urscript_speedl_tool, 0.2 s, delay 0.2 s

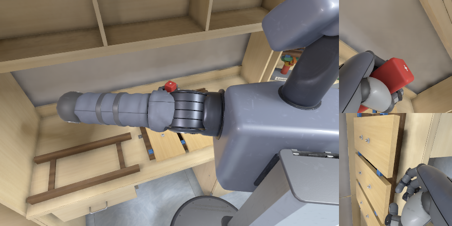R 273 770 492, -91 -12 40, 22 68 70, 10, tips 18 29 106, 18 65 108, 6 43 74, -10 40 66, -22 39 59. L 39 583 719, 84 1 54, 54 -1 -84, 3, tips 15 -38 121, 21 -58 123, 4 -54 121, -12 -57 120, -27 -71 109. Base. Camera 1624, 0 72 69, 100 -1 0

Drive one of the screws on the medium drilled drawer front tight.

speedl(in_tool([0.000, 0.000, 0.000, 0.00, 0.00, 0.00]), a=5) # right
rq_move(228) # right
set_thumb([0.000, 0.000, 0.000]) # right
set_index([0.000, 0.000, 0.000]) # right
set_middle([0.000, 0.000, 0.000]) # right
set_ring([0.000, 0.000, 0.000]) # right
set_little([0.000, 0.000, 0.000]) # right
speedl(in_tool([-0.037, -0.049, -0.082, 0.13, 0.00, 0.00]), a=5) # left
rq_move(254) # left
set_thumb([0.000, 0.000, 0.000]) # left
set_index([0.000, 0.000, 0.000]) # left
set_middle([0.000, 0.000, 0.000]) # left
set_ring([0.000, 0.000, 0.000]) # left
set_little([0.000, 0.000, 0.000]) # left
set_base([0.000, 0.000, 0.00])
